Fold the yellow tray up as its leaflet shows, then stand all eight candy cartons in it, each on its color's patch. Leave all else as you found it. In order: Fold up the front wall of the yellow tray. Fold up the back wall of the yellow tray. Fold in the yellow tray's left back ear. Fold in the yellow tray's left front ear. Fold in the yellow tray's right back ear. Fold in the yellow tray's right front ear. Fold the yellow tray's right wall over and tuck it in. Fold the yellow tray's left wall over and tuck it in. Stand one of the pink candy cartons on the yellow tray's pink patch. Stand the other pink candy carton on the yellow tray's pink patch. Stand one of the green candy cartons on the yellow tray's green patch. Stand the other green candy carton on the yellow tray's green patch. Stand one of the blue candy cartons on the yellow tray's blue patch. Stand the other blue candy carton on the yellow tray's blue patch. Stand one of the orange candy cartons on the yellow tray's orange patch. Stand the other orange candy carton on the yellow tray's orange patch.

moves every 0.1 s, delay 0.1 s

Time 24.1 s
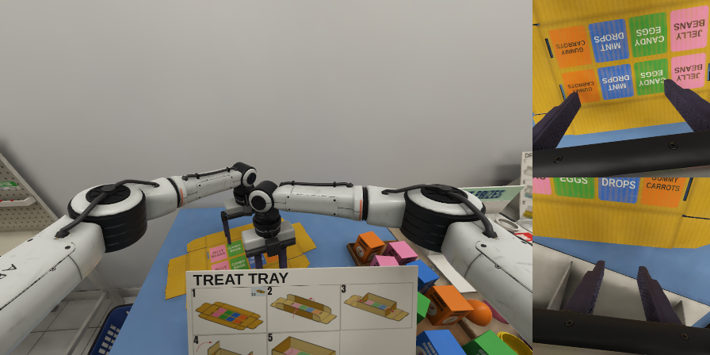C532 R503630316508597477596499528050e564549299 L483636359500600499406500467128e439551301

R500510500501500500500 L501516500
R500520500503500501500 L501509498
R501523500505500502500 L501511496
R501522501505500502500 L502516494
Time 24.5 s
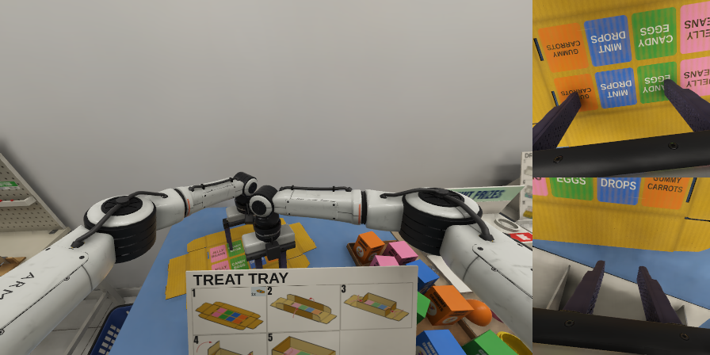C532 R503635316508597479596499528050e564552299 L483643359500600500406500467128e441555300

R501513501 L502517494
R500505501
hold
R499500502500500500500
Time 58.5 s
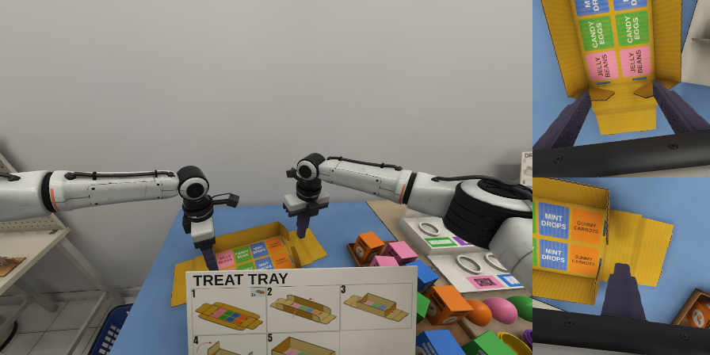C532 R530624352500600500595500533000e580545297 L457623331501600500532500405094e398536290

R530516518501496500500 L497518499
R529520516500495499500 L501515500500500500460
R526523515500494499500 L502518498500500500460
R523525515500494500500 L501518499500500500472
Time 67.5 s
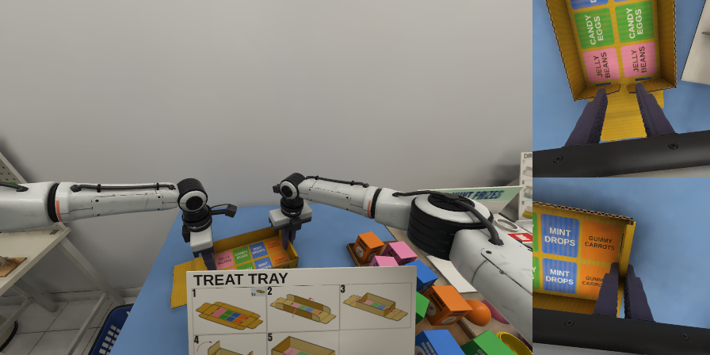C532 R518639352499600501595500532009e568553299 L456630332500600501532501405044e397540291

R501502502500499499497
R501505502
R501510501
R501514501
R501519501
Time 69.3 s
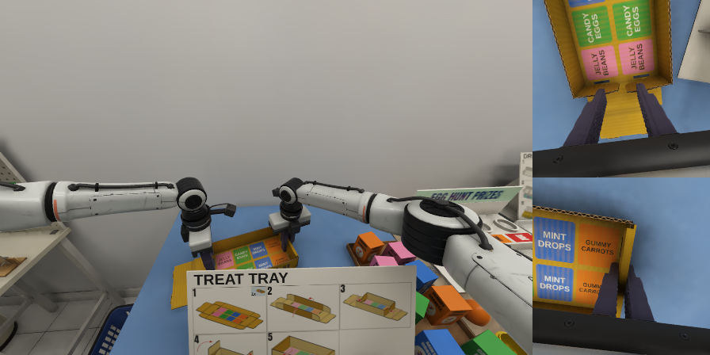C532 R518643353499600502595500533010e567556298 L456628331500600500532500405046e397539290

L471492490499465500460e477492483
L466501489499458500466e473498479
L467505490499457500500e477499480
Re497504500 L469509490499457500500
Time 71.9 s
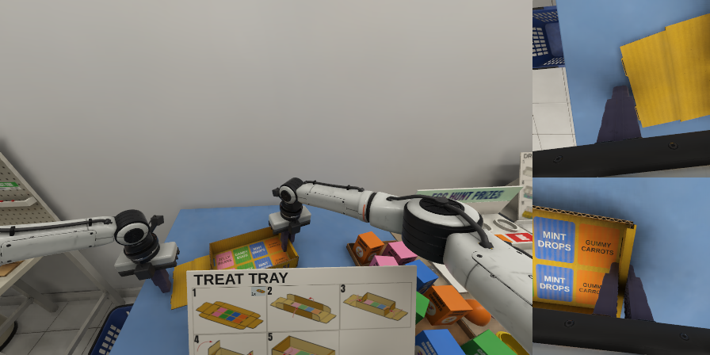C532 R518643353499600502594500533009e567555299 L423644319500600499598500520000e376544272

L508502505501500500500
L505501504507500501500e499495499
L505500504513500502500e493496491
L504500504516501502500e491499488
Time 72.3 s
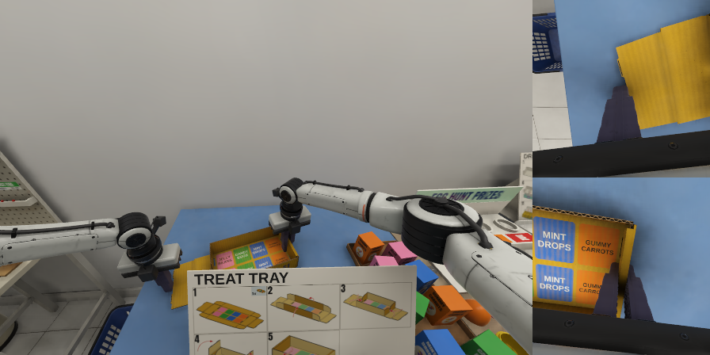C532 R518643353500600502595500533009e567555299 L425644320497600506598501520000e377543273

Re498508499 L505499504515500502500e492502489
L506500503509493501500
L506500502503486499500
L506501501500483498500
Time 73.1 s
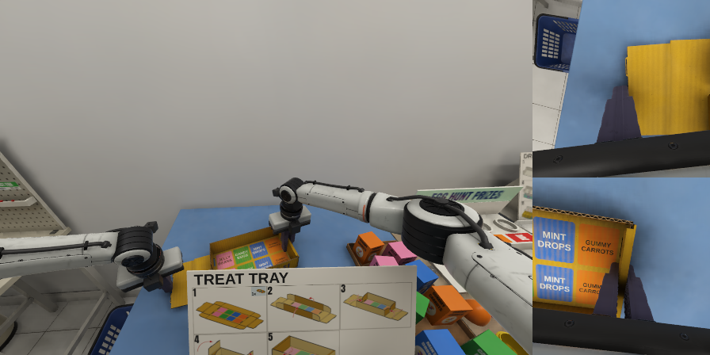C532 R518643353500600502594500533009e567555299 L425642320491598515591502542000e376544271

L509477504486508492535
L510473504491506495500e503488504
Re497506499 L509473504498502497540e501487500
L512477506502500493540
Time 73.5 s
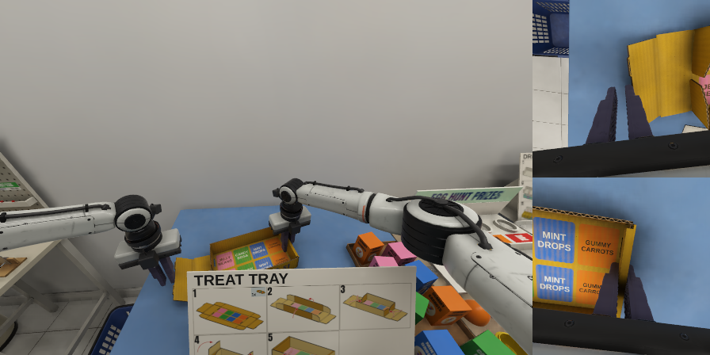C532 R518644353500600502594500533009e567556299 L428632320500600499594501533024e376541272

L514483506504500489524
L517489507505500486500
L521494509506500483500
L526500511506500482500
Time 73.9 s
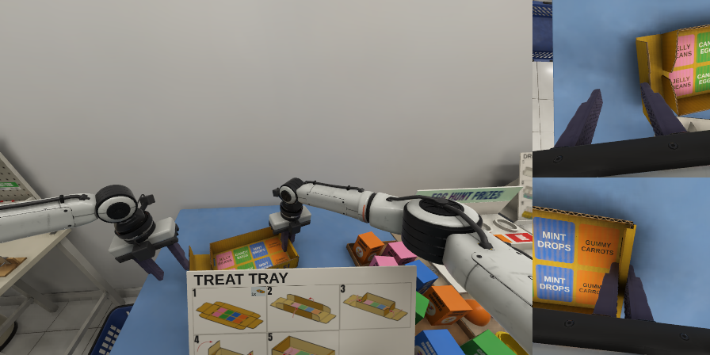C532 R518643353499600502594500533009e567555299 L433625322514599505593485533059e373539268

L531504513506500483495
L533509513506500485500
L533511513505500487491
L530513512503500490500
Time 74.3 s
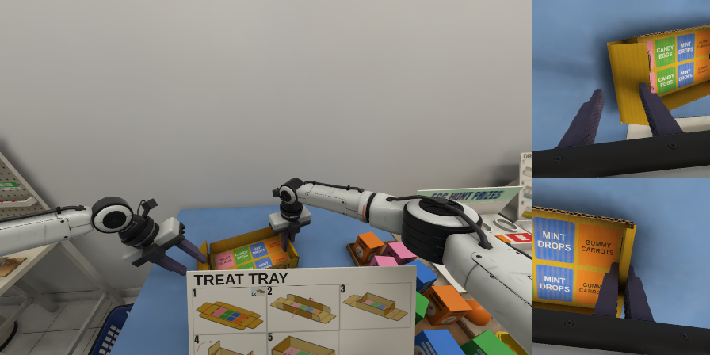C532 R518643353500600502594500533009e566555299 L447627327540590514585457530050e371543265

L527513511e511507516
L523511509498500503500e518500525
L518509508496500510493e524495531
L511510505495500514500e526491531
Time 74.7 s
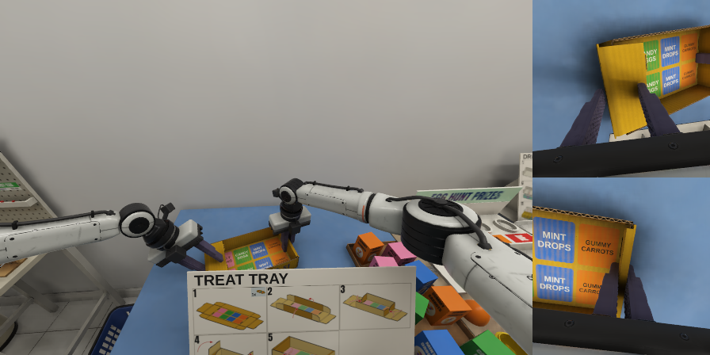C532 R518644353500600502594500533009e566556299 L459631331542589515584455530044e376547272

L504513502494500516492
L498515500493500517500
L497517500493500516500
L493516499494500517500
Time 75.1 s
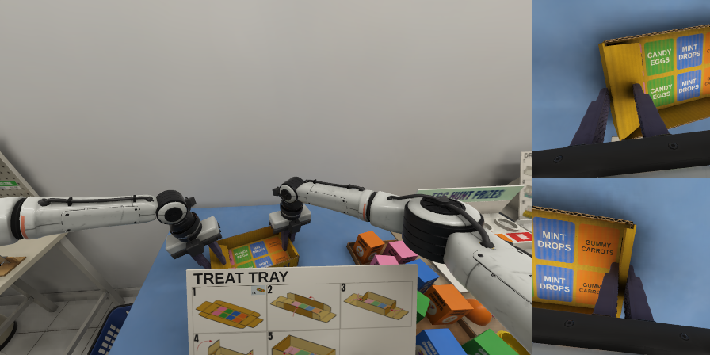C532 R518642353500600502594500533009e567555299 L460634331519598506592480533036e389541285

L490512498494500516500
L493507499496500510500
hold
hold
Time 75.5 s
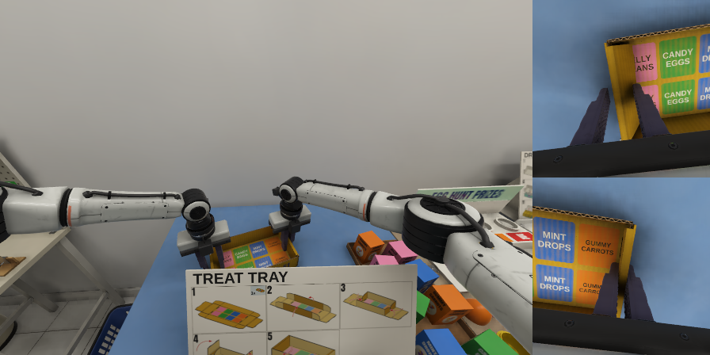C532 R517642353499600502594500533009e566555299 L458637331502600500594498533036e399541292

L497503500500500501471
hold
L498502501499500500500
hold
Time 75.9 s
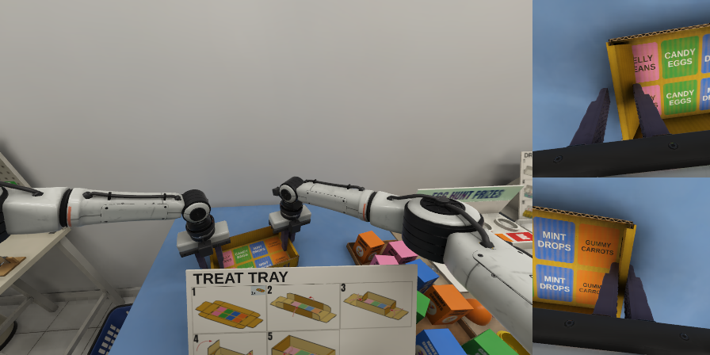C532 R518642353499600501594500533009e567555299 L457637330501600501594499533036e399541292

hold
hold
L497503500
L498507501
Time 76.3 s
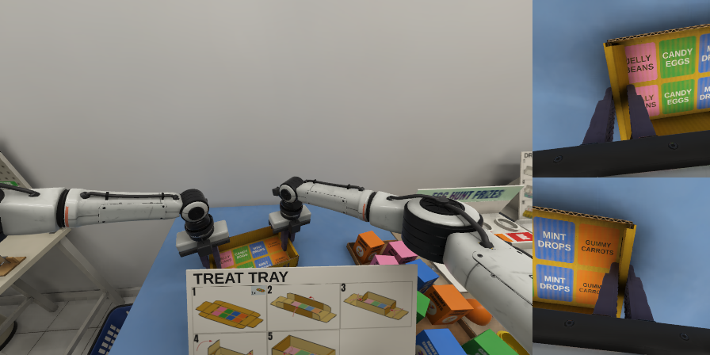C532 R517642353499600501594500533009e566555299 L458637331503600501594497533017e398541292

L498512501
L498516501
L498521501
L498525501
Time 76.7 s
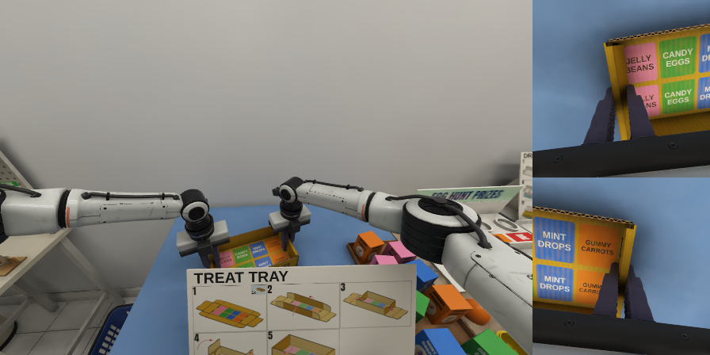C532 R517643353499600501594500533009e566555299 L458637331503600501594497533017e398541292

L498528500
L497531500
L497533500
L498531500
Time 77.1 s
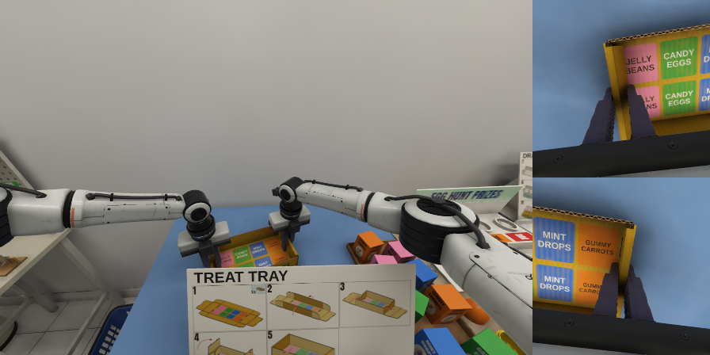C532 R517643354499600501594500533009e565555300 L457638332502600501594498533018e399542293

hold
hold
hold
hold
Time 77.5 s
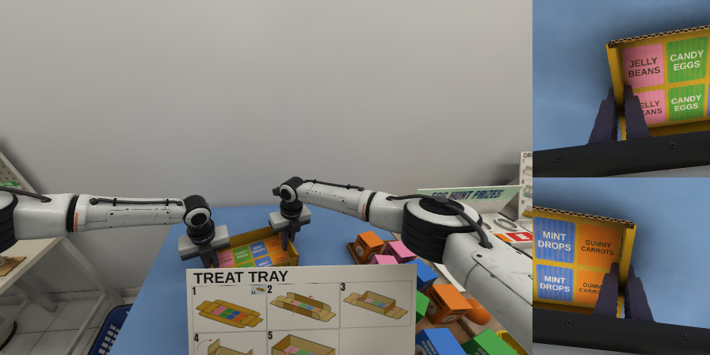C532 R518642353499600501594500533009e566555299 L457642331501600500594499533010e400544293

hold
L502513500500500499497
hold
L501512500500500500515
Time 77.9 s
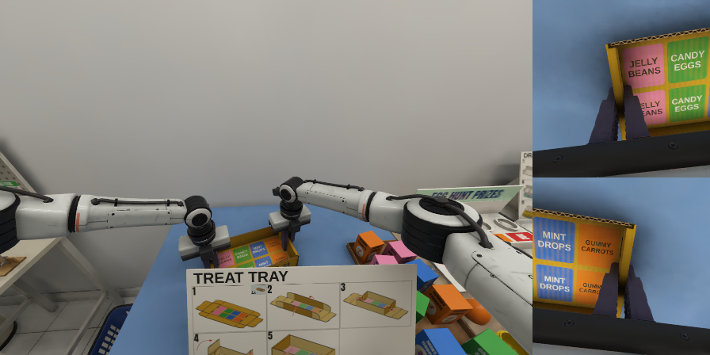C532 R518642353499600501594500533009e566555299 L457642331501600500594499533009e400544293

L501505499
L500497499499500500513e498493499
L501490499
L501485500
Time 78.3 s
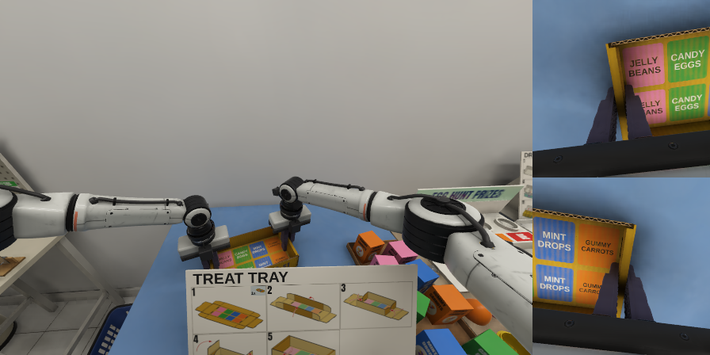C532 R517642353499600501594500533009e567555299 L457641330500600500594500533023e400543292

L500490501500500500500
L500497502
hold
L501502502499500500485
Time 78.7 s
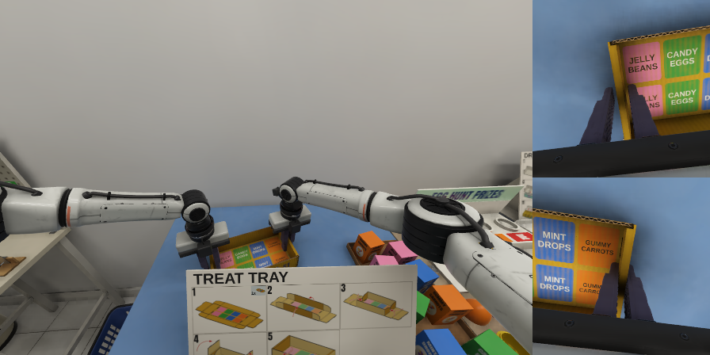C532 R518643353499600501594500533009e567555299 L457638330500600500594500533022e399541292

hold
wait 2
L500502501500500500497
L500505501
L500510501
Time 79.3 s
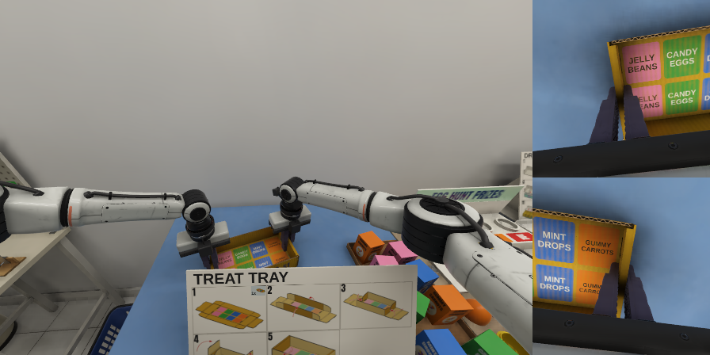C532 R518643353499600501594500533009e566555299 L457638330500600500594500533009e399541292

L500514501
L500519501
L500523501
L500525501499500500504
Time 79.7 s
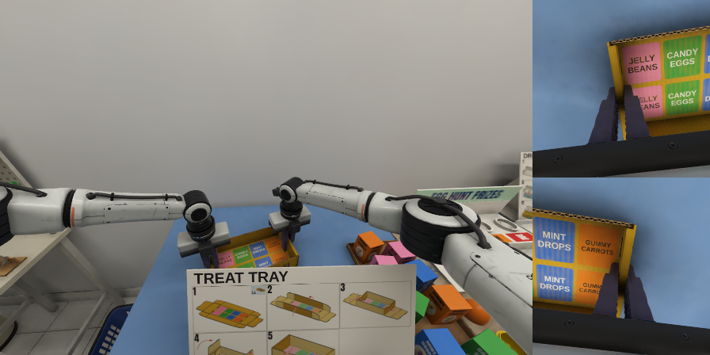C532 R518643353499600501594500533009e566555299 L457638331500600500594500533009e400542293

L500524500
L500524500
hold
hold
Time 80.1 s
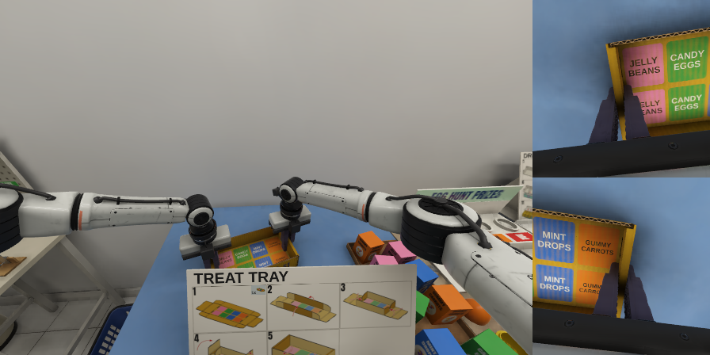C532 R518643353499600501594500533009e566555299 L457642331499600500594501533009e401543293

hold
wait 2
L500507499499500499512
L500500499
L500491499
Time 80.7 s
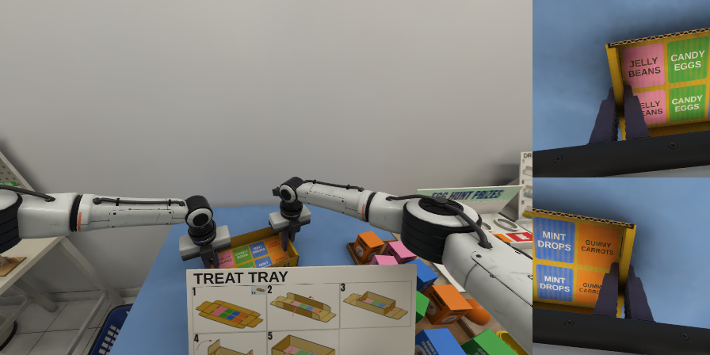C532 R518643353499600501594500533009e566555299 L457642331500600500594500533009e400544293

L500483499e497488499
L500488501500500500500
hold
hold
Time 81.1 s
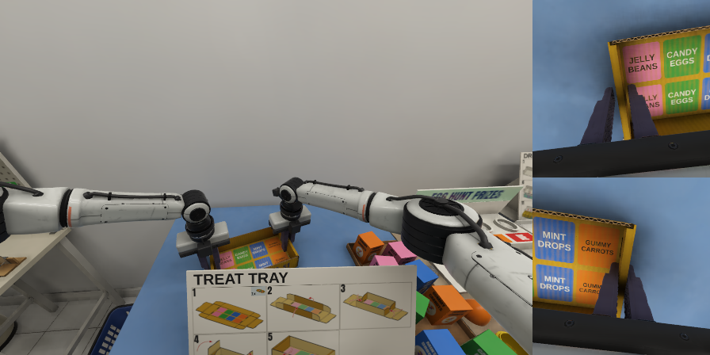C532 R518643353499600501594500533009e566555299 L457638330500600500594500533021e399541292

L500501501499500500479
hold
hold
hold
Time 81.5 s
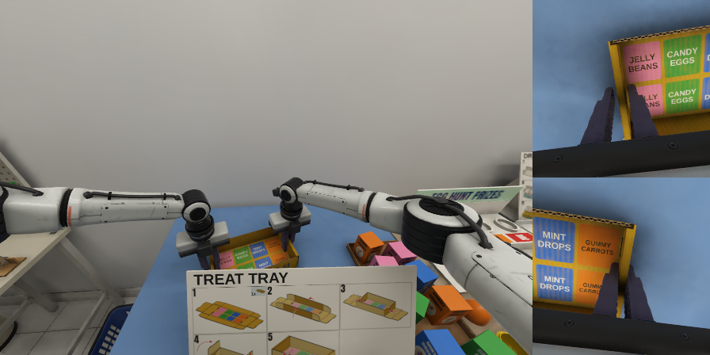C532 R518643353499600501594500533009e566555299 L457638330500600500594500533021e399541292

hold
hold
L499502501
L499506501
L498510501
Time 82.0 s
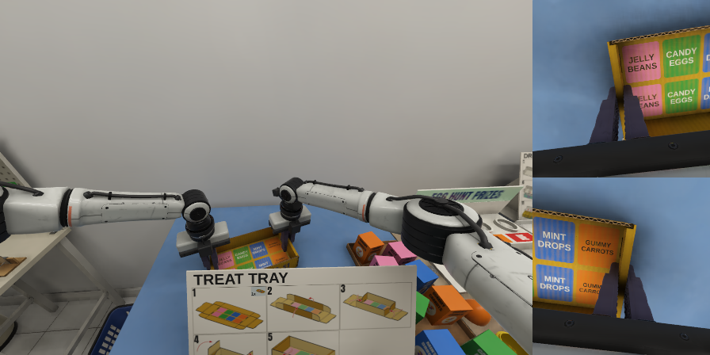C532 R518643353499600501594500533009e566555299 L457638330500600500594500533008e399541292

L498515501
L497519501
L497524500
L496528500
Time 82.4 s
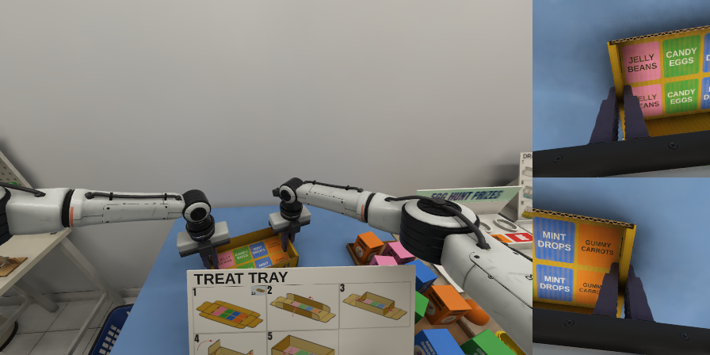C532 R518643353499600501594500533009e565556299 L457638331500600500594500533008e399542293

L496531500
R500503503499500500500 L500503503
hold
L500503502
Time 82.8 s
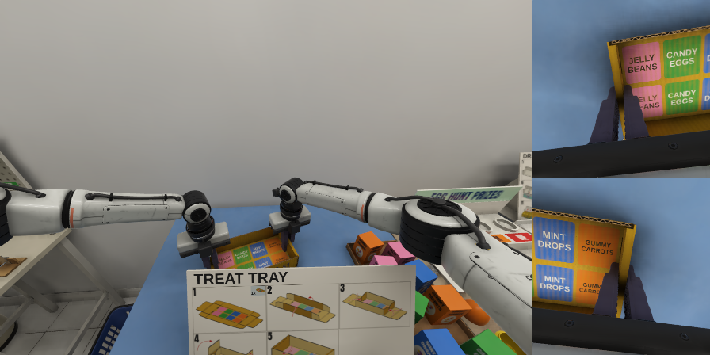C532 R517643353499600501594501533009e566555299 L457638330500600500594500533008e399542292

R500503499
hold
L500504499500500500504
L500506499
L500509499
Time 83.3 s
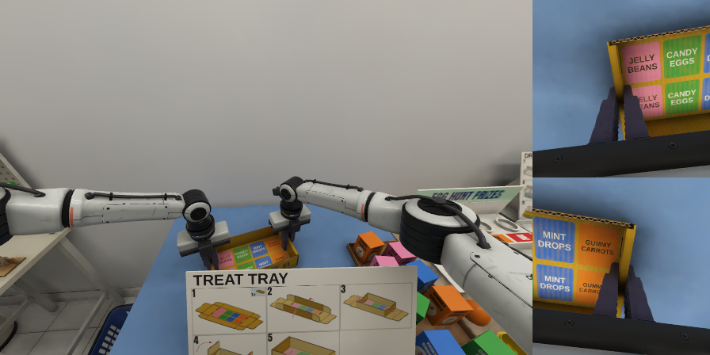C532 R518643353499600501594501533009e566555298 L457638330500600500594500533008e399542292

L500512499
L499515499
L499518499
L499520499
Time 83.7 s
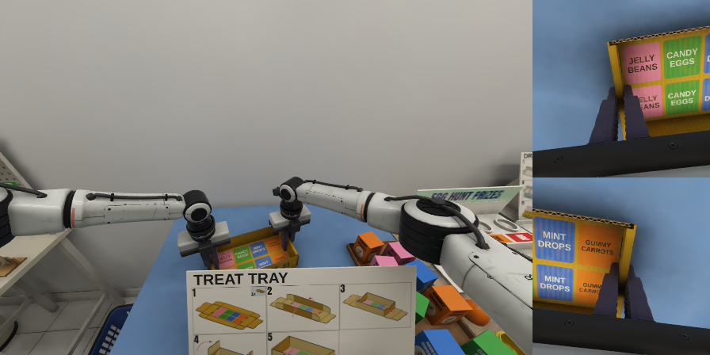C532 R518643354499600501594501533009e565556299 L457639331500600501594500533009e399542292

L499520499499500500504
L499519499499500499504
L499520499
hold
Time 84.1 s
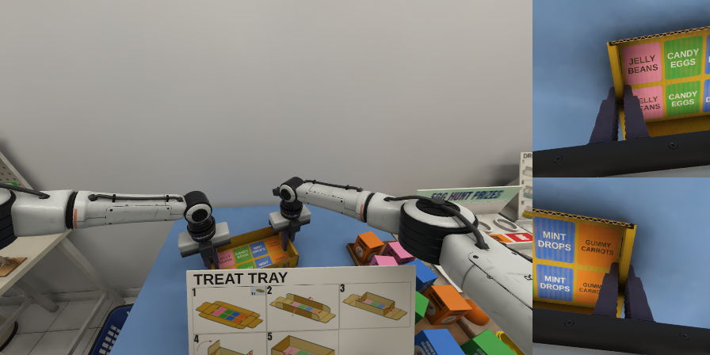C532 R518643354499600501595501533009e565556299 L457639331500600501594500533009e400543293

L499521499
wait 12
L502519500499500500515
L505518501
L506517501
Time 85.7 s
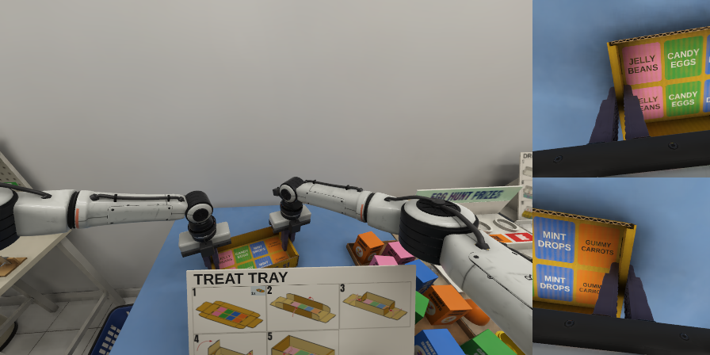C532 R518643354499600501595500532009e565556299 L457639331499600500594501533009e400543293

hold
hold
hold
hold
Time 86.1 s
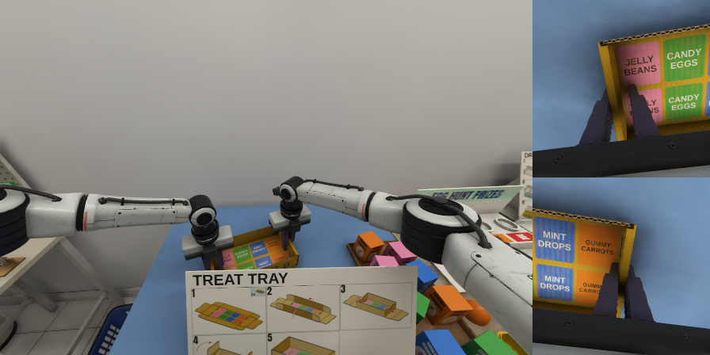C532 R518643353499600501594501533009e566555298 L458643331500600499594501533023e402544293

hold
R499503500500500500511
R499503500500500500517 L500500500500500500503
hold
hold
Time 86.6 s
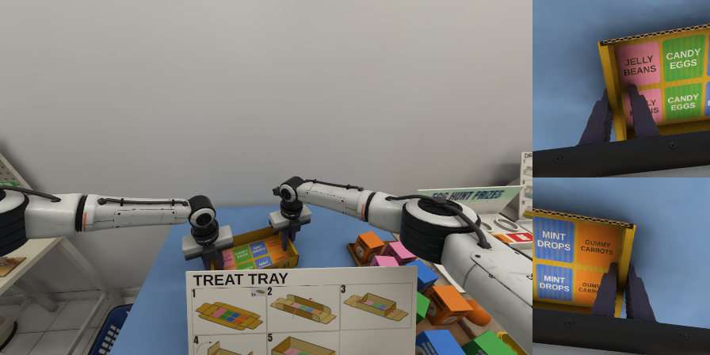C532 R518643353499600501595500533023e566555298 L458643331500600500594500533024e402545293

R499503500
R499501500 L499497501
R500487498500500499500 L497484501
R502471497 L495470501
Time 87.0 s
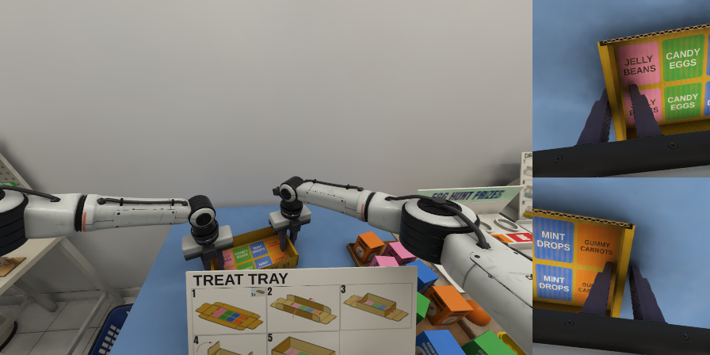C532 R518643353499600500594501533026e566555298 L458642331500600500594500533026e402544293

R503460499500500500497 L495461501501500499497
R503461501 L497462499e491480494
R507478503 L493479497e493486495
R510497504 L489497496
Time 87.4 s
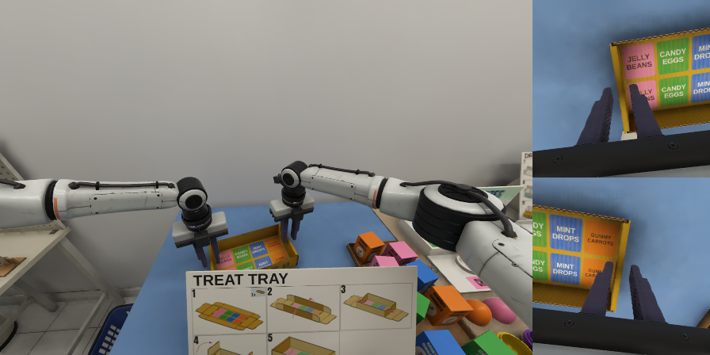C532 R518630352500600501594500533026e570548299 L456629331501600501594499533026e397537290

R508511502 L492511497
R502516501 L497516500
R500514501 L500514500
hold
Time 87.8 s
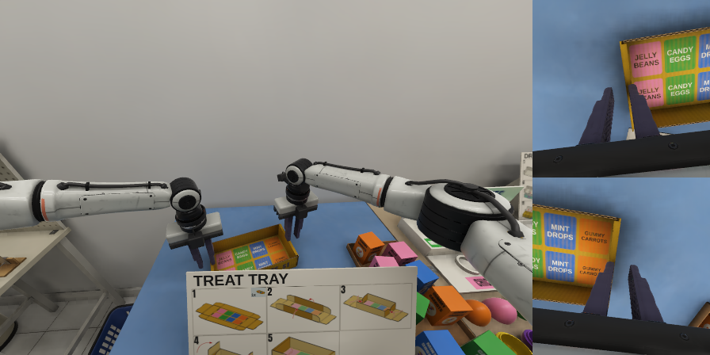C532 R522629354500600500594500533023e571548299 L454629330501600501594499533023e395537289

R501499501 L499492500
R504482499500499499540e506486501 L497471498499500501521
R518465492500492499540e524476497 L491458490e496487496
R534458483500484499540e542475490 L482461478500500500540e477481479
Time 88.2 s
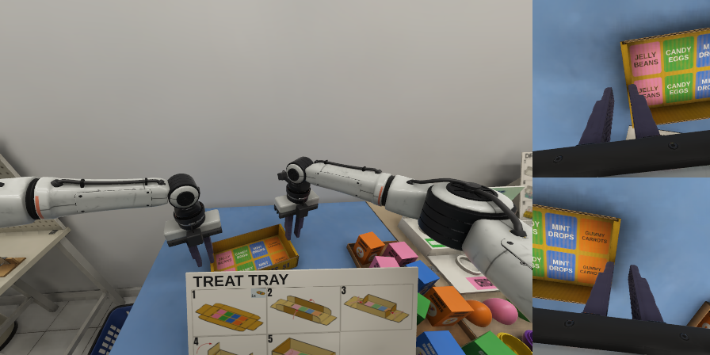C532 R522628353499600499594501533023e572546298 L453626329501600500594499533023e394535287

R544465479500481500540e550479484 L472474470500500499540
R549472477500480500500 L467484465499500500540
R553481475499475500500 L465489462499500500540
R555490474499470500500 L466491463499500500540
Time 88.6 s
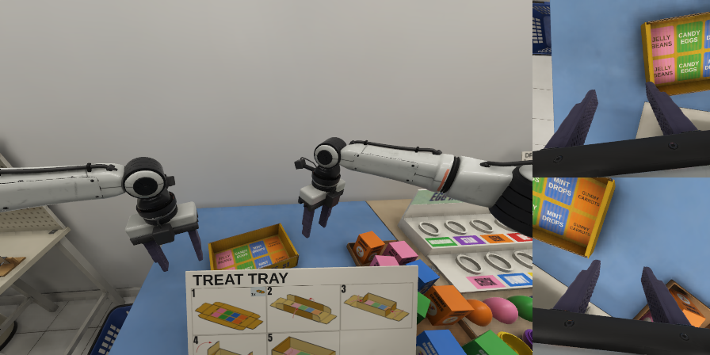C532 R537611346500600501584499554063e593536291 L444611320501600501595499533074e381529275

R556499473499468500500 L469492466499500501524
R556507473499468499500e542503464 L474493472
R555514474499470499500e537505463 L485496484
R552517475499472500500e532505462
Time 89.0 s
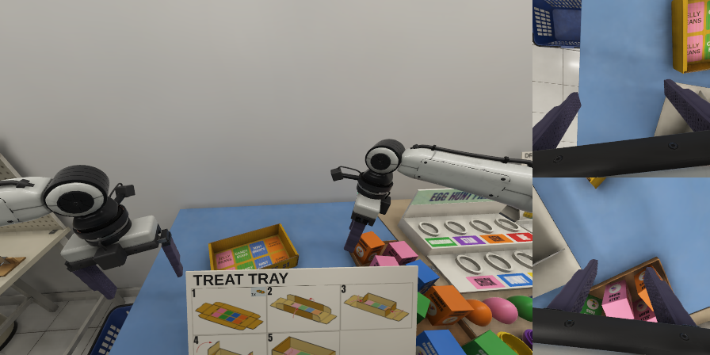C532 R561608334500600501552499585071e614537276 L430607305501600501595499533128e368531258

R546516478499476500500 L499501499
R537512483499481499500 L500500500
R520506490500489499500
R506503497
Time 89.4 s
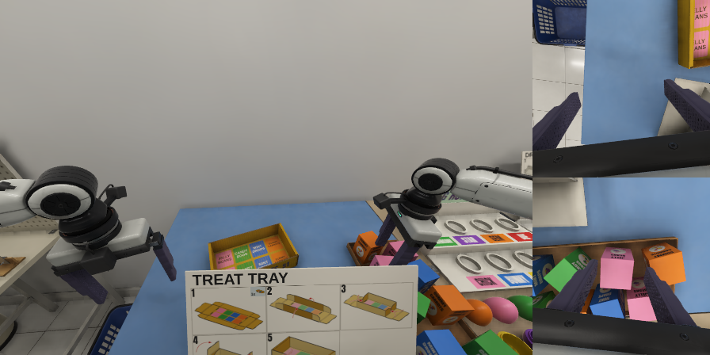C532 R584615323500600500512500599071e625539261 L427606302500600500595500533128e367531256

hold
hold
hold
hold
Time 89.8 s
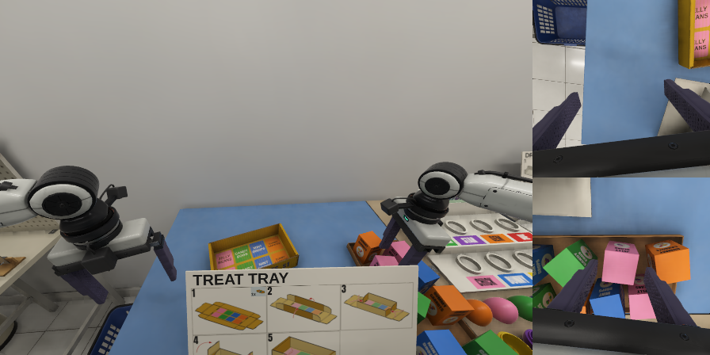C532 R585616322500600500509500600071e626539259 L427606302500600500595500533128e368531257

R500499499 L499500499
L499499499
hold
hold
hold
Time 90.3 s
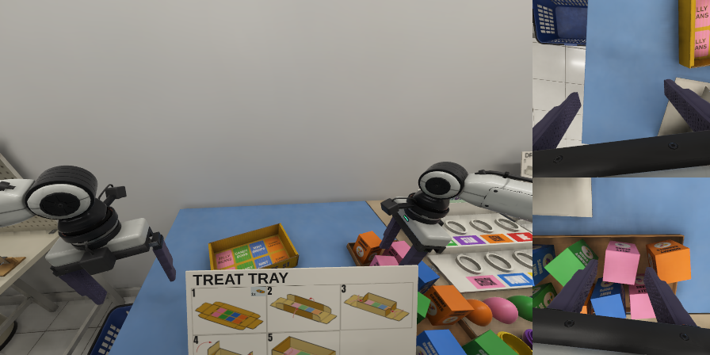C532 R585615322500600500509500600071e626539259 L427606302500600500595500533128e367531256

R498502500500500506496
R496505500500499512500
R497512501501499512500
R497517501501500509500
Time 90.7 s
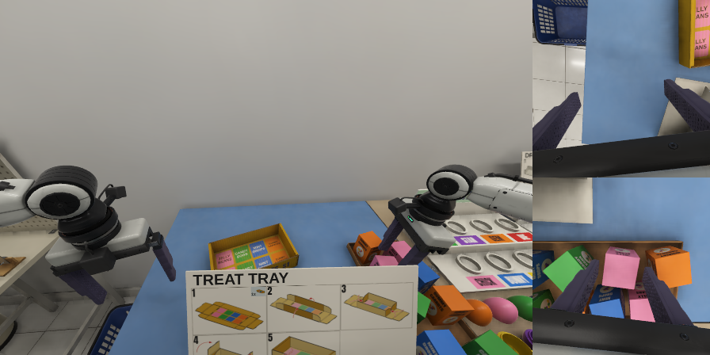C532 R584617322489599501509500600067e627540257 L427606302500600500595500533128e367531256

R498520500501500505500
R499520500500500502482
R500513500
hold
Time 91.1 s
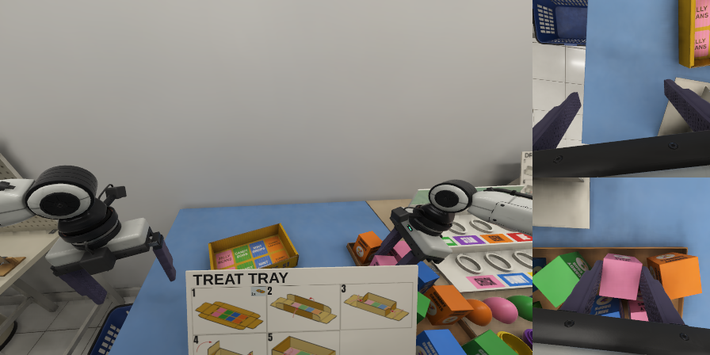C532 R584624323483598501509500600054e628543256 L427606302500600500595500533128e368531257

hold
R500506500500500500494
R500501500
R500494500
R499475500
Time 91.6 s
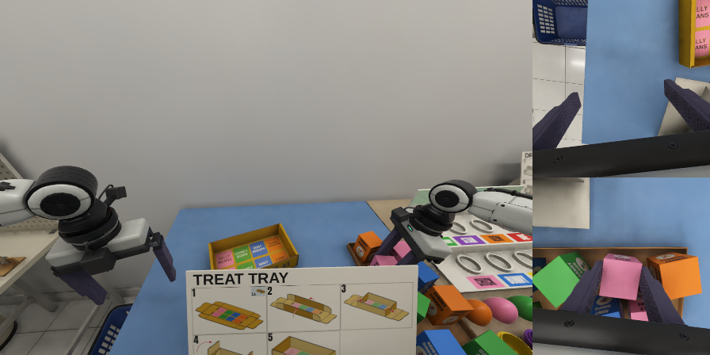C532 R584624322483598501509500600054e628543255 L427606302500600500595500533128e367531256

R494457501e500487499
R481451500e496484507
R465455500500499500500e492485515
R452471500500495500500e486488524
